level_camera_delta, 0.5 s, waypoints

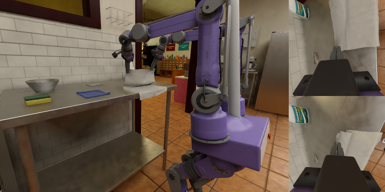R 60 58 1128, -36 86 36, 60 51 -61, 2. L -115 68 954, -6 80 60, 61 51 -61, 2. Camera 1102, 0 25 97, 100 -2 0

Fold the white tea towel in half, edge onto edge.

R451495550486500487498 L457495545487500487498
